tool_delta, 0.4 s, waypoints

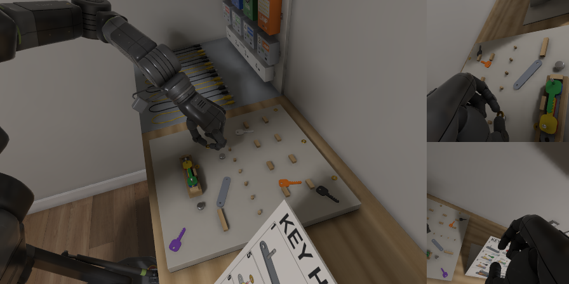R -176 -30 249, 0 100 0, 100 0 1, 11, tips 18 29 106, 17 65 108, 6 44 74, -10 40 66, -21 39 60. L -62 454 441, 0 100 1, -87 0 50, 2, tips 18 -34 106, 18 -57 108, 7 -45 62, -10 -42 56, -22 -42 51. Base. Camera 533, -8 70 71, 99 12 0

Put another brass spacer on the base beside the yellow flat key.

R500499500500500500501t500499500i500500500m500500501r500501500l501500500 L544534499500500493498t501494497i501506497m500500501r500500500l501500500 B500500500
